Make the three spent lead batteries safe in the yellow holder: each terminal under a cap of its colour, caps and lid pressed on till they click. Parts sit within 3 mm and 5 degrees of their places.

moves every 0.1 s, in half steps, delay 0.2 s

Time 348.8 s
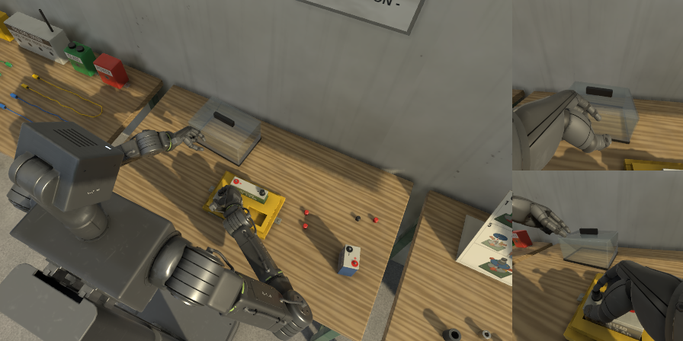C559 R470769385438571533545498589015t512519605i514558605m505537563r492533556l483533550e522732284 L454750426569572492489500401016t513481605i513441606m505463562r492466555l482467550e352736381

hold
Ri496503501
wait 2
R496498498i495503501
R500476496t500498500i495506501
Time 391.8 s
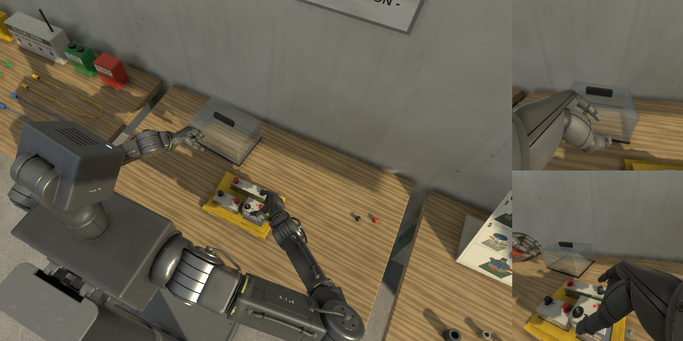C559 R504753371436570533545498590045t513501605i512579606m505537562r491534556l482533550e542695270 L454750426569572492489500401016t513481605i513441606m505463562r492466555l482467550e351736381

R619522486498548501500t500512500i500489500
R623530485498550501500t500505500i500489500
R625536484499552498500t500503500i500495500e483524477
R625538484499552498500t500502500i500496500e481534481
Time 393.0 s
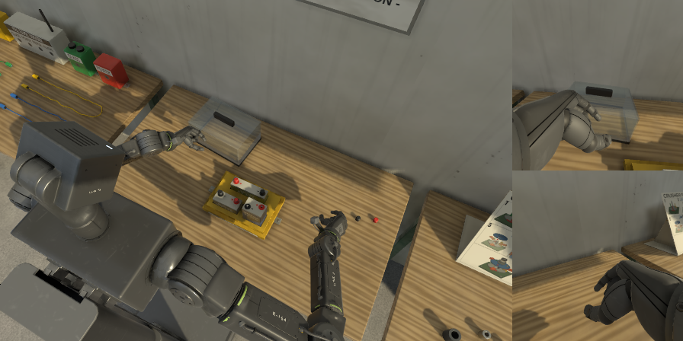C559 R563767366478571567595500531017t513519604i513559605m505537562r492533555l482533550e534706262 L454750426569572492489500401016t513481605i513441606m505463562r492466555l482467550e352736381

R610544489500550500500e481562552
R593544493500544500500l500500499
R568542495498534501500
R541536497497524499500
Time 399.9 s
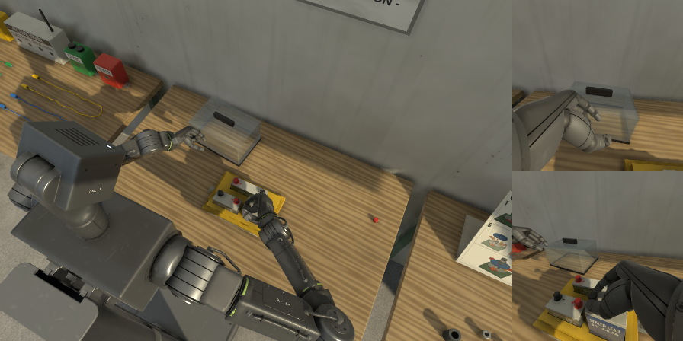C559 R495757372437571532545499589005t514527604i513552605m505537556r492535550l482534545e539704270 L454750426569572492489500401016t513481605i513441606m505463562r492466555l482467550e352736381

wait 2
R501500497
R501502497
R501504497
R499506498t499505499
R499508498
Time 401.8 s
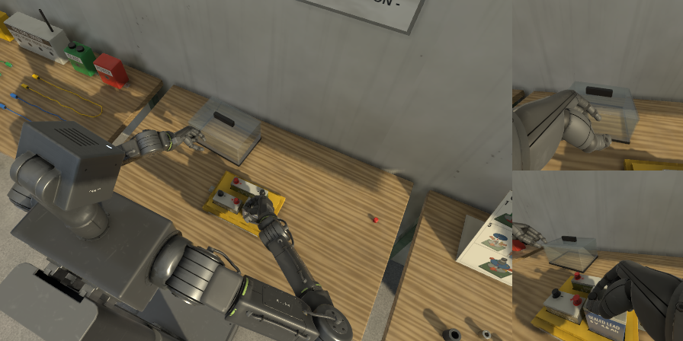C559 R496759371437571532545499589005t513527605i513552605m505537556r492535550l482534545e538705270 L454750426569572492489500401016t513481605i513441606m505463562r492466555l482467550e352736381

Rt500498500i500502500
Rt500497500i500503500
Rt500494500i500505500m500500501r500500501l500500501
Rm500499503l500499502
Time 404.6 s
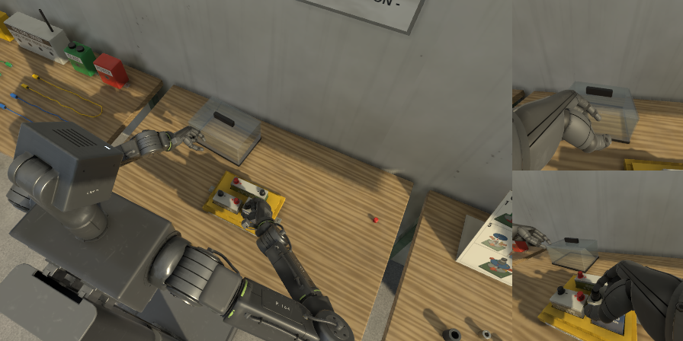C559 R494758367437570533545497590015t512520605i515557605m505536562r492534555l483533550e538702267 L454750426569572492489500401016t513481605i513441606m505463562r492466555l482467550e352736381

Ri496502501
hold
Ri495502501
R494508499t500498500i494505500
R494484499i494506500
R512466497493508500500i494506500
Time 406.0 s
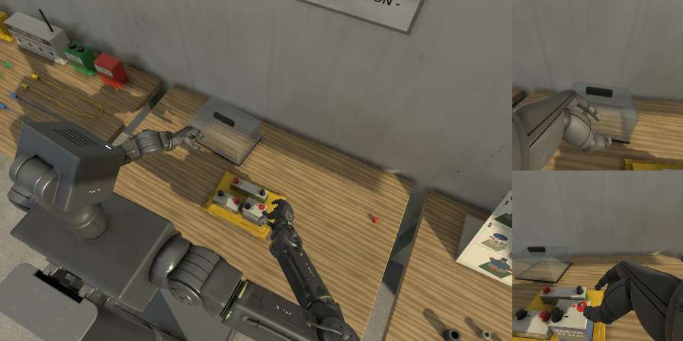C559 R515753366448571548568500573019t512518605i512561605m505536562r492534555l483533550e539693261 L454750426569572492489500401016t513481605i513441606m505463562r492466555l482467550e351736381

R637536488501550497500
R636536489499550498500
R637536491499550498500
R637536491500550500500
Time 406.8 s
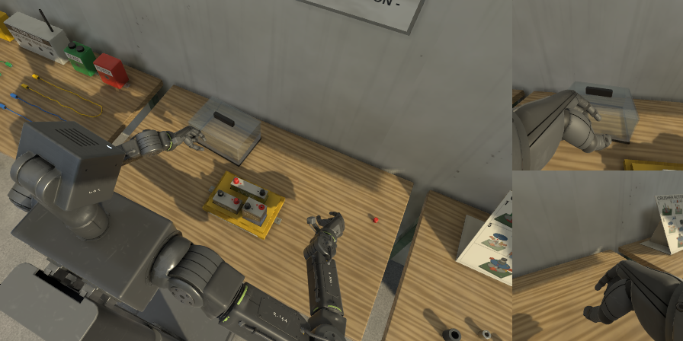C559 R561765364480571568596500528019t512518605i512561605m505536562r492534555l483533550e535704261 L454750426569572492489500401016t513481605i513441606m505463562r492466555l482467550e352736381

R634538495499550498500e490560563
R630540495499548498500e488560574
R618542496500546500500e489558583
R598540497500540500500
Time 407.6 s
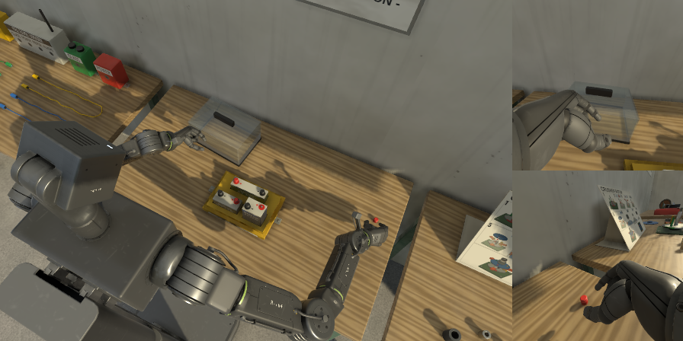C559 R603777362516571569597500478019t512518605i512561605m505536562r492534555l483533550e532721280 L454750426569572492489500401016t513481605i513441606m505463562r492466555l482467550e351736381

hold
hold
hold
hold
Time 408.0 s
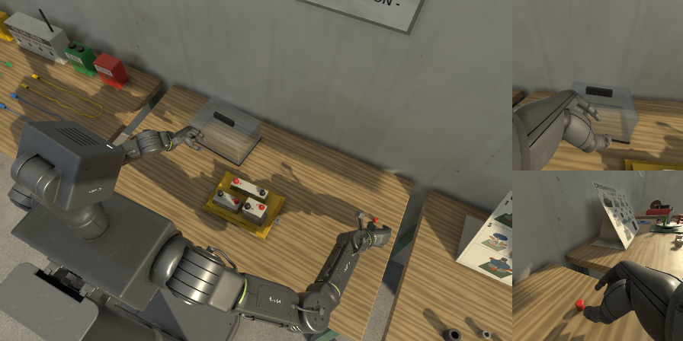C559 R605780362520571568596500472019t512518605i512561605m505536562r492534555l483533550e530723284 L454750426569572492489500401016t513481605i513441606m505463562r492466555l482467550e351736381

hold
R501510509
R503522519
R505532530
R505534535
R506530532
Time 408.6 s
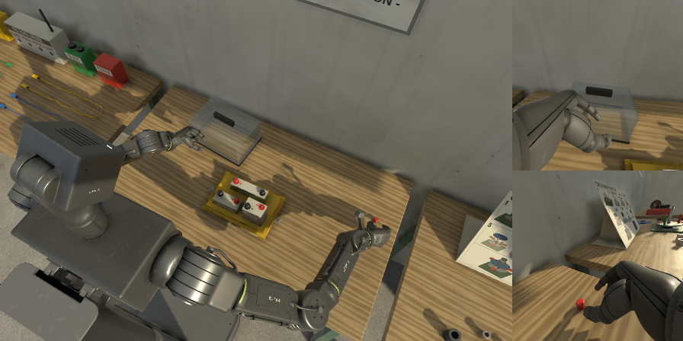C559 R606782363520571568596500472019t512518605i512561605m505536562r492534555l483533550e530724286 L454750426569572492489500401016t513481605i513441606m505463562r492466555l482467550e351736381

R504524526
R502514515
R500506507
hold
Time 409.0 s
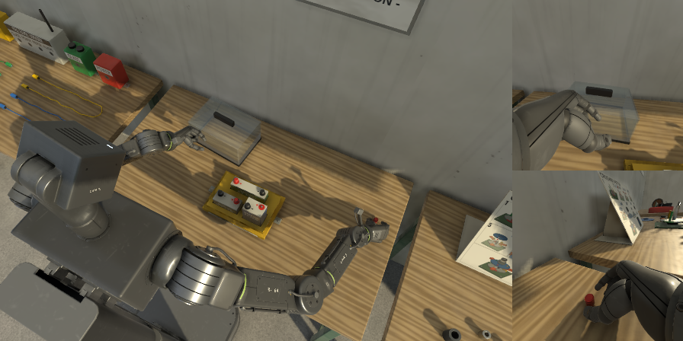C559 R607787369520571568596500473019t512518605i512561605m505536562r492534555l483533550e528727296 L454750426569572492489500401016t513481605i513441606m505463562r492466555l482467550e351736381

Rt500503500i500498500
Rt500505500i500496500
Rt500505500i500496500
Rt500505500i500496500
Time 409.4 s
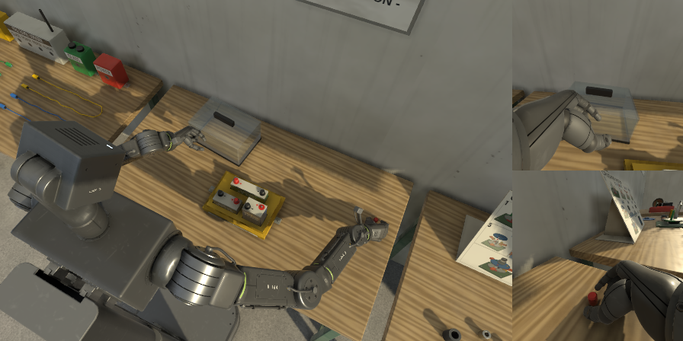C559 R607788370520571568596500472018t512518605i512561605m505536562r492534555l483533550e528727298 L454750426569572492489500401016t513481605i513441606m505463562r492466555l482467550e351736381

Rt500505500i500496500
Rt500504500i500496500
Rt500505500i500495500
Rt500505500i500495500
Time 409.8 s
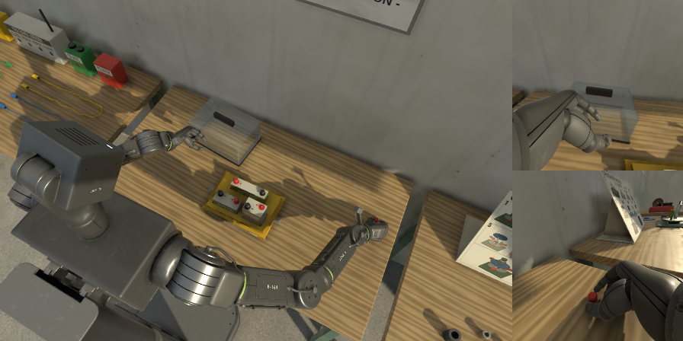C559 R607788370520571568596500472009t513525605i512557605m505536562r492534555l483533550e528727298 L454750426569572492489500401016t513481605i513441606m505463562r492466555l482467550e351736381

Rt500505500i501495500
Rt500504499i500496499
Rt500506498i501494498m500500498r500500498l500500498
Rm500500497
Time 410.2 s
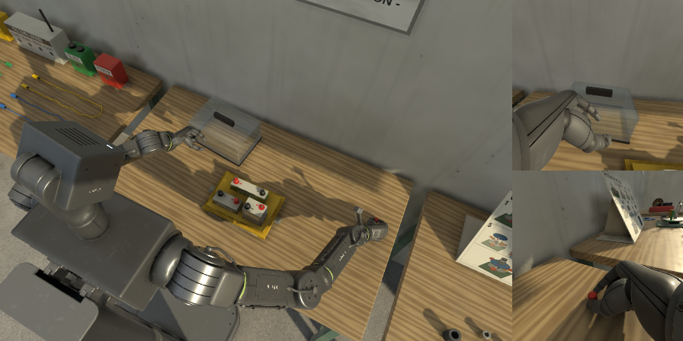C559 R607788370520571568596500472004t513528605i513553606m505536562r492534555l483533550e528727298 L454750426569572492489500401016t513481605i513441606m505463562r492466555l482467550e351736381

Rt500509497i501492498r500500497l500500498
Rm500500497l500500498
hold
Rt501508498m500500497r500500498l500501498
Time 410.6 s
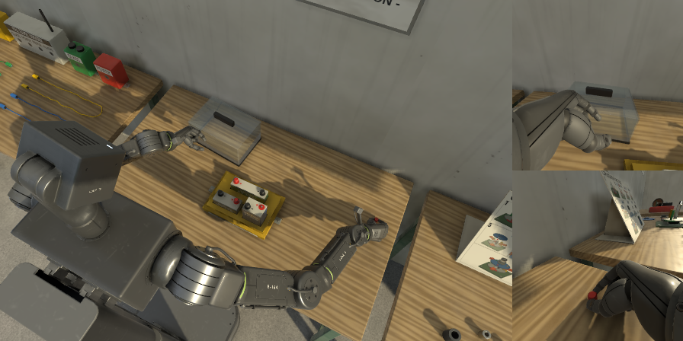C559 R607788370520571568596500472004t512528605i513553605m505537559r492533553l482533548e528727298 L454750426569572492489500401016t513481605i513441606m505463562r492466555l482467550e351736381

hold
R494484499500496500500
R487462499500486500500r500501499
R466440498500474500500
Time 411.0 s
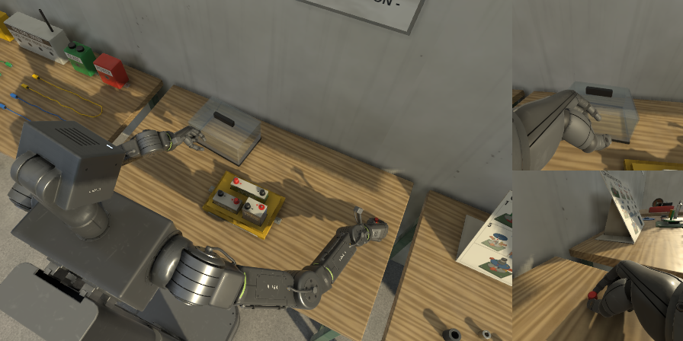C559 R607788370520571568596500472003t512529605i513553606m505537556r492533551l482533546e528727298 L454750426569572492489500401016t513481605i513441606m505463562r492466555l482467550e351736381

R434428497500462500500
R404430498501454502500e532440394
R381438500501450502500e529434401
R370448500501448502500
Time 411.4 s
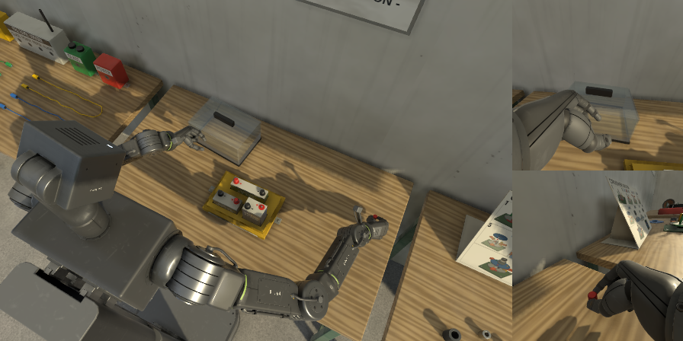C559 R603781370513571569599499483003t512529605i513553606m505537556r492534550l482534545e531723288 L454750426569572492489500401016t513481605i513441606m505463562r492466555l482467550e351736381

R365456501501448502500
R363460502501448502500
R363462502501446502500
R362462500500446500500
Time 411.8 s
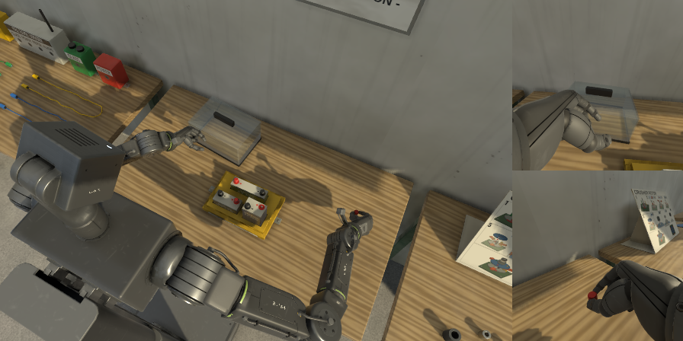C559 R584772370493571570600499510003t512529605i513553606m505537556r492534550l482534545e535714273 L454750426569572492489500401016t513481605i513441606m505463562r492466555l482467550e351736381

R362462500500446500500
R364462499500448500500
R365462501501448502500
R365462501499448503500
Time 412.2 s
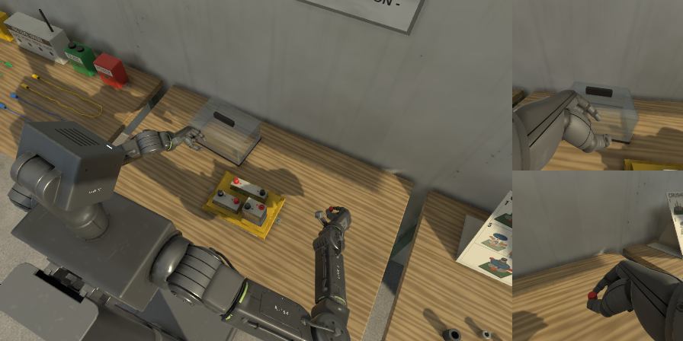C559 R561766370474571565593499538003t512529605i513553606m505537556r492534550l482534545e537705266 L454750426569572492489500401016t513481605i513441606m505463562r492466555l482467550e351736381

R365462501501446502500
R363462502501446502500
R363464502501446502500
R368468501500450500500
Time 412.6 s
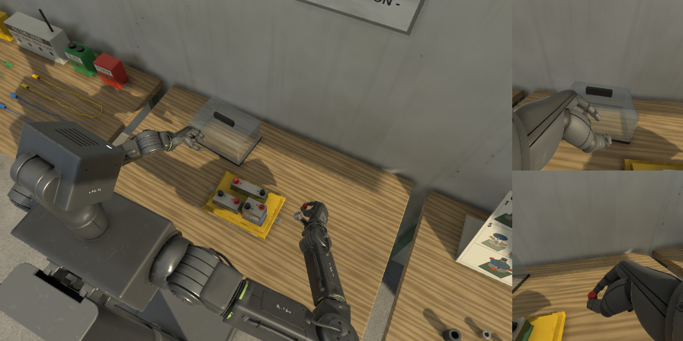C559 R539760371456571555578500562003t512529605i513553606m505537556r492534550l482534545e539697265 L454750426569572492489500401016t513481605i513441606m505463562r492466555l482467550e352736381

R374474500500452500500
R393488500500458500500
R419502500500466500500
R448510500500478500500
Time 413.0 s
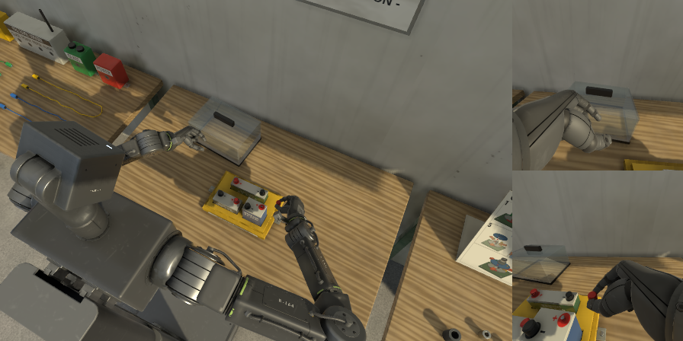C559 R518755371443571541558500581003t512529605i513553606m505537556r492534550l482534545e542693268 L454750426569572492489500401016t513481605i513441606m505463562r492466555l482467550e352736381

hold
R487506499501494502500t502508498r499501499
hold
hold
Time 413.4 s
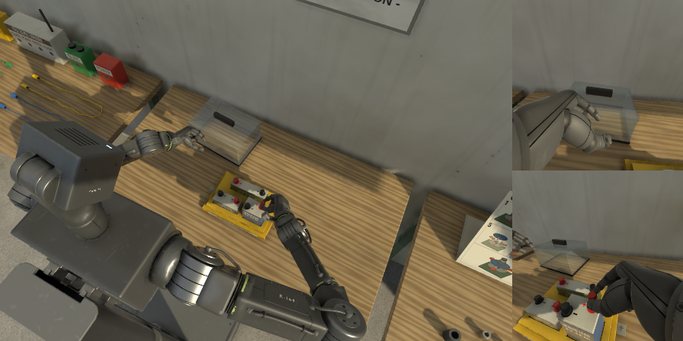C559 R508756371437571532545500589003t512529605i513553606m505537556r492534550l482534545e543694271 L454750426569572492489500401016t513481605i513441606m505463562r492466555l482467550e352736381

hold
hold
hold
R499500498
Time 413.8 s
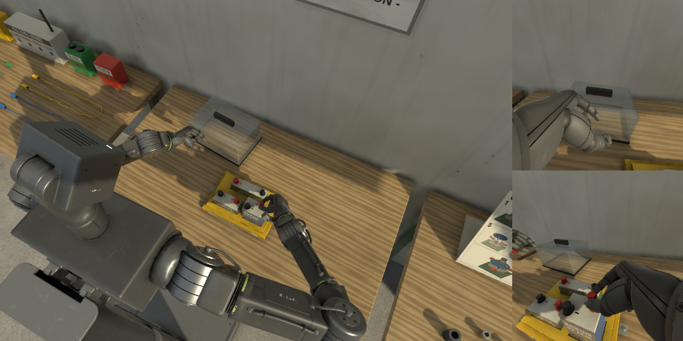C559 R507756371436570531544500590003t513529605i513553606m505537556r491535549l482534545e543694271 L454750426569572492489500401016t513481605i513441606m505463562r492466555l482467550e351736381

R498502497
R498504497
R498506497
R499506498
R497506499
R497506499
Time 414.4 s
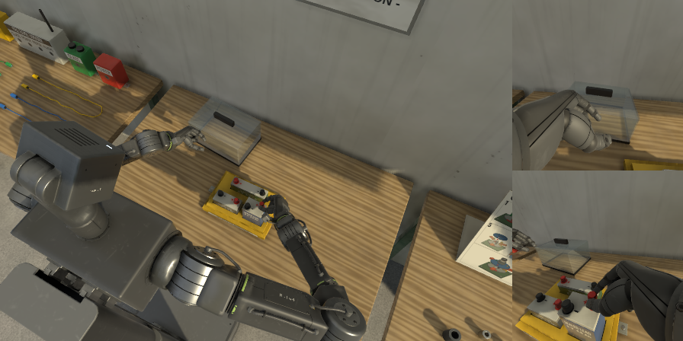C559 R507757371436570531544500590003t513529605i513553606m505537556r491535549l482534545e543694271 L454750426569572492489500401016t513481605i513441606m505463562r492466555l482467550e351736381

R497506499
R499508498
R499508498
hold
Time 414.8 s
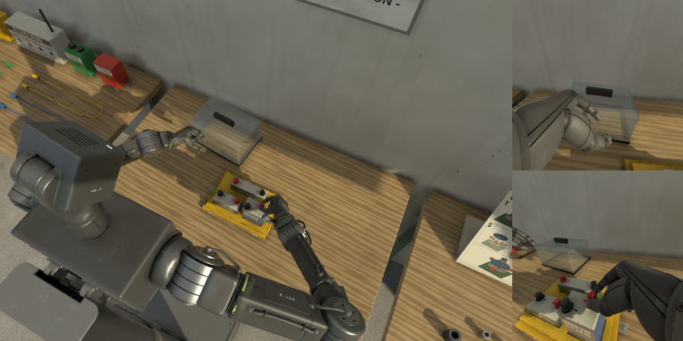C559 R507758371436570531544500590003t513529605i513553606m505537556r491535549l482534545e543695272 L454750426569572492489500401016t513481605i513441606m505463562r492466555l482467550e351736381

hold
hold
hold
Rt500504499i501496499
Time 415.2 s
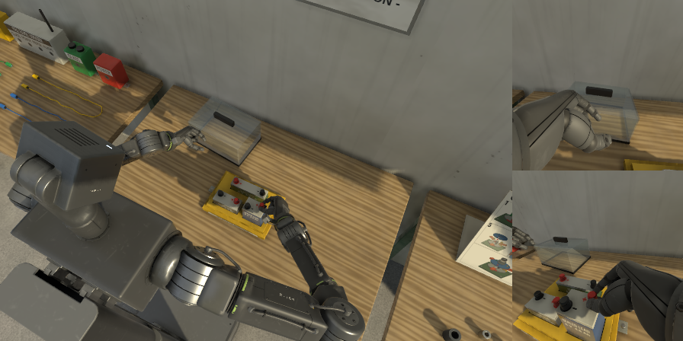C559 R507759371436570531544500590003t514529605i513553606m505537556r491535549l482534545e543695272 L454750426569572492489500401016t513481605i513441606m505463562r492466555l482467550e351736381

Rt499500500i500500501
Rt500499500i500501500
Rt500498500i499501500
Ri500502499
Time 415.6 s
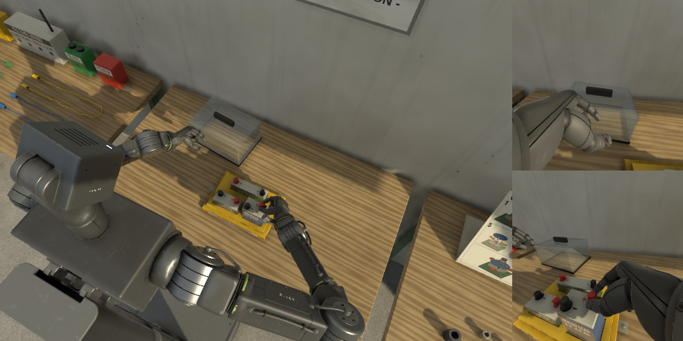C559 R507759371436570531544500590005t513528605i513554607m505537556r491535549l482534545e543695272 L454750426569572492489500401016t513481605i513441606m505463562r492466555l482467550e352736381

Rt501497500i500503500
Rt500492499i500506499m500500502r500500502l500500501
Rt500493500i500504500m500501503r500499504l500499502
Rt499496500m500501503l501498503
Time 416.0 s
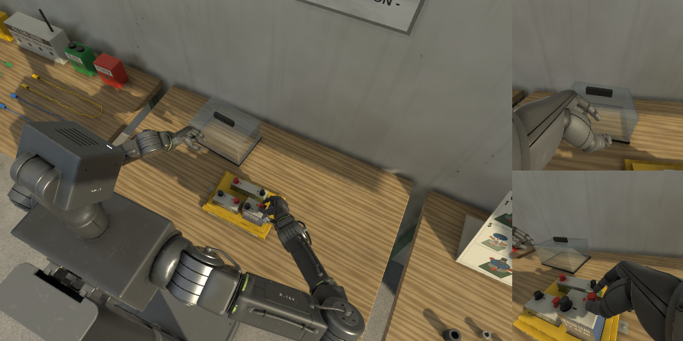C559 R507759371436570531544500590009t514525605i513556606m505537556r491535549l482534545e543695272 L454750426569572492489500401016t513481605i513441606m505463562r492466555l482467550e352736381

Rm500501503r500499504l501499502
R496494498i500499500m500500502r500500502
R496484498m500500502r500500502l500500501
R496476498l500500501
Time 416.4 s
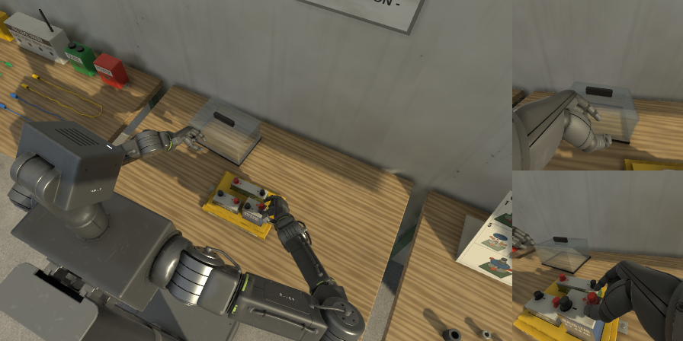C559 R507759371436570531544500590017t513519605i513560606m505537560r491534554l482532548e543695272 L454750426569572492489500401016t513481605i513441606m505463562r492466555l482467550e351736381

R495474496m500500501
R492478491m500500501l500501501
R488486481
R488494477m500499501
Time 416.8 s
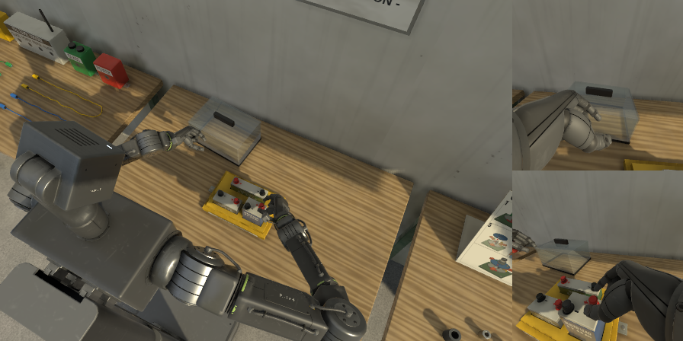C559 R507756370436570531544500590016t513520605i513559606m505537561r491534555l482532549e543694271 L454750426569572492489500401016t513481605i513441606m505463562r492466555l482467550e351736381

R485500476
R489504483
R494508490
R495510496
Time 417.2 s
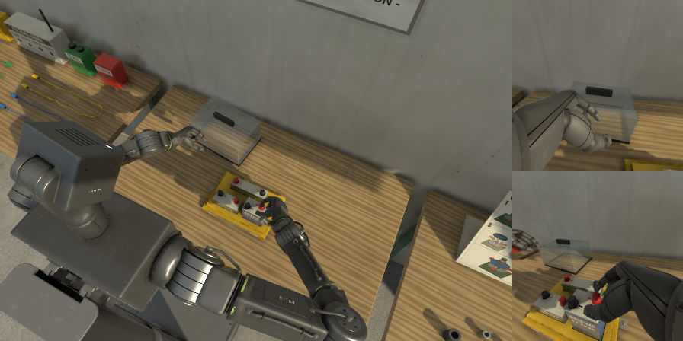C559 R506755367436570531544500590016t513520605i513559606m505536562r491534555l482533550e542692269 L454750426569572492489500401016t513481605i513441606m505463562r492466555l482467550e351736381

R496510498
R496510498
R496512498
R496514498
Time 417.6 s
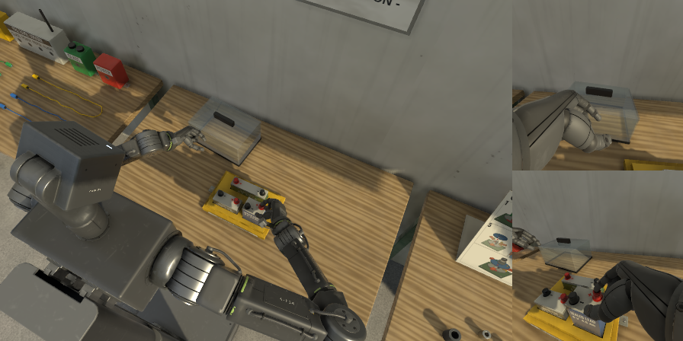C559 R505757367436570531544500590015t513520605i513559606m505536562r491534555l482533550e542693268 L454750426569572492489500401016t513481605i513441606m505463562r492466555l482467550e352736381

R496518498
R496520498i498501500
R496522498
R496522498
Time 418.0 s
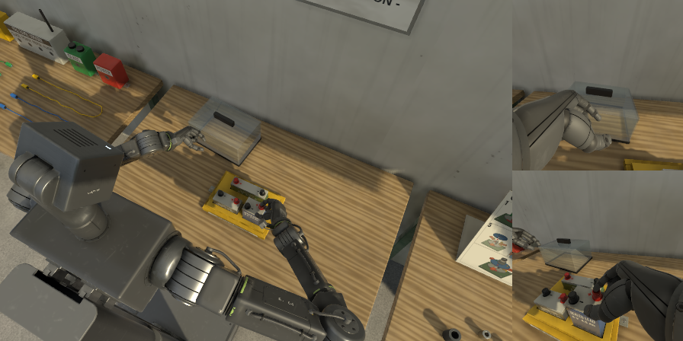C559 R505757367436570532544499590015t513520605i515558605m505536562r491534555l482533550e542694268 L454750426569572492489500401016t513481605i513441606m505463562r492466555l482467550e352736381

hold
Ri497503500
R495520496i496503500
hold
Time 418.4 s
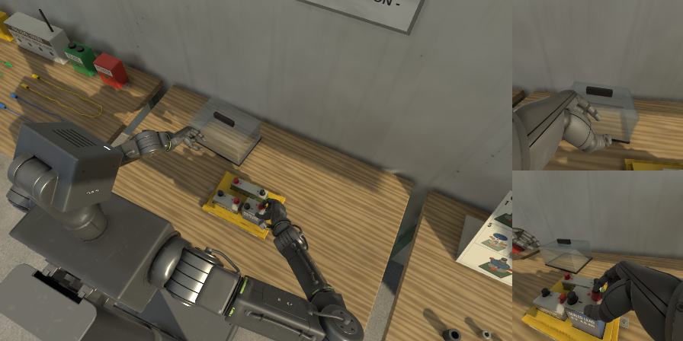C559 R505758367436570533544498590015t513520605i515557605m505536562r491534555l482533550e542694268 L454750426569572492489500401016t513481605i513441606m505463562r492466555l482467550e352736381

Ri495504501
R495516496 L498496501
R495496496i495504502 L482482502
R496474500i494504502 L461468501500498500500
R487458525493502497500i494504501e509486518 L425460501500496500500
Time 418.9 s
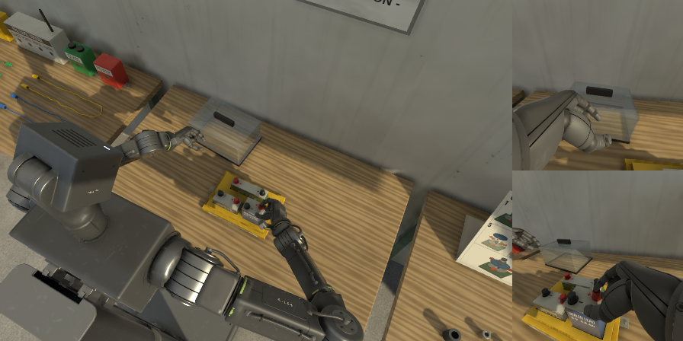C559 R505758367436570533544497590015t513519605i514558604m505536562r491534555l482533550e541695268 L454750426569572492489500401016t513481605i513441606m505463562r492466555l482467550e352736381

R478448554497502495500i497502500 L391460501499496498500
R464452585497502492500i500498499 L370462500501494497500
R456466606497502492500i501497499 L358468501
R455474619496502490500 L356474502499494498500
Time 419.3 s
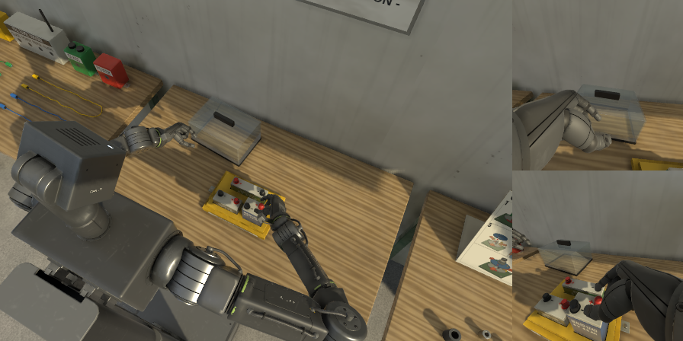C559 R504753370437571532545500589017t513519605i511562606m505536562r491534555l482533550e543693270 L444745427569572494491500400016t513481605i513441606m505463562r492466555l482467550e342731380

R457480625498502489500 L359476502500496500500e371350469
R456482628498502489500 L368478501500496500500e389346464
R456484628499502491500e474556633 L382478497500498500500e417380448
R455484626499502491500 L407482495
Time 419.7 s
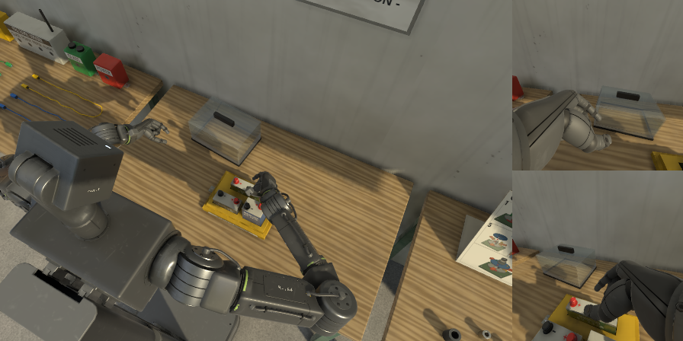C559 R497748389441575531545499589016t513520605i512559605m505536562r491534555l482533550e542705286 L421740427570571496495500400016t513481605i513441606m505463562r492466555l482467550e320713374

R457484625499502491500 L430486498500498500500
R457484625499504491500 L454492499
R458484627498504489500
R458484627498504489500 L490498499
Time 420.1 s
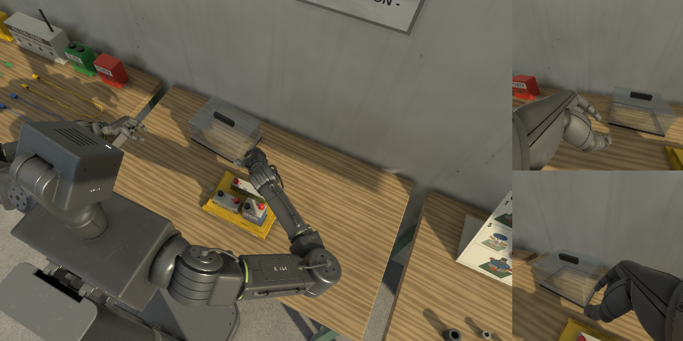C559 R490746409445578530545498589016t513520605i512559605m505536562r491534555l482533550e537713307 L404737427570571497495500400016t513481605i513441606m505463562r492466555l482467550e308697366

R458486627499504491500
R458488627499504491500
R457488625499504491500e421476617
R460492616499502491500e418470609
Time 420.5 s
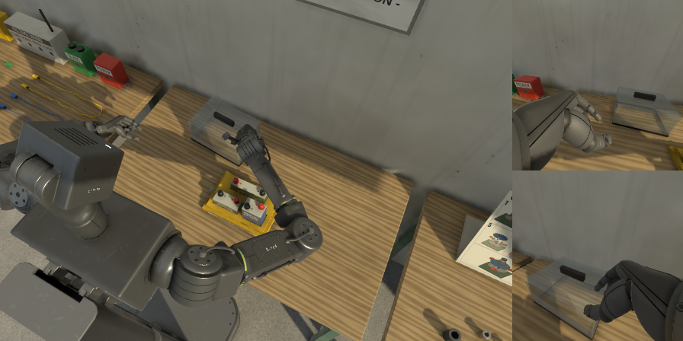C559 R483744430449581529546497589016t513520605i512559605m505536562r491534555l482533550e528715328 L401737428570571497496500400016t513481605i513441606m505463562r492466555l482467550e307697364

R464498604500502493500e418468595
R474508578500502493500
R484514553
R492512529
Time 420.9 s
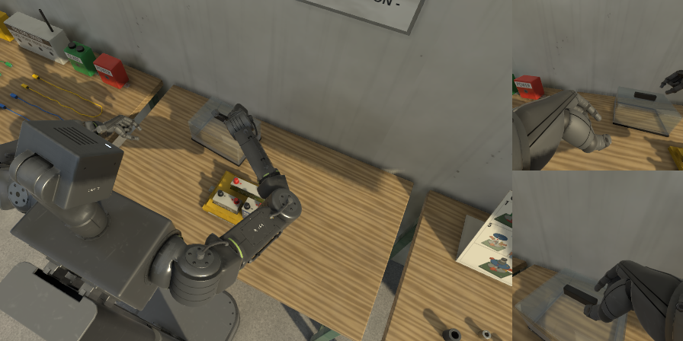C559 R476742450453584528547496588016t513520605i512559605m505536562r491534555l482533550e515710346 L401737428570571497497500400016t513481605i513441606m505463562r492466555l482467550e307696363

hold
R501504502502502499500
hold
hold
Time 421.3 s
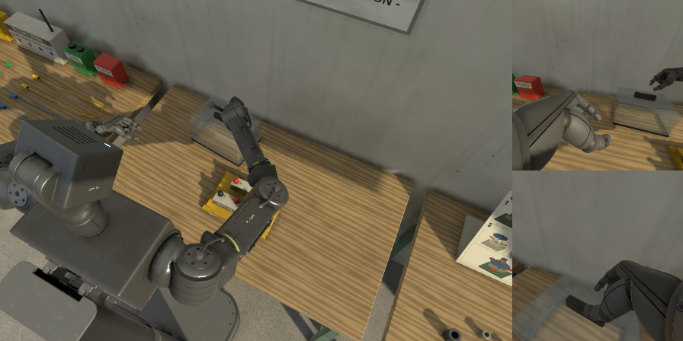C559 R474744457455585529547495588016t513520605i512559605m505536562r491534555l482533550e508708352 L401737428570571497497500400016t513481605i513441606m505463562r492466555l482467550e307696363

hold
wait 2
R502498496 L502498496
R504498495 L504498495
L506498494
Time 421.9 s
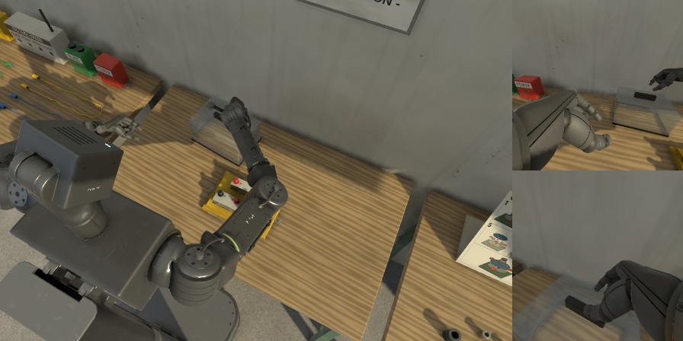C559 R474745458456585529548495588016t513520605i512559605m505536562r491534555l482533550e508709352 L401737428570571497497500400016t513481605i513441606m505463562r492466555l482467550e307696363

hold
hold
L500498496
hold
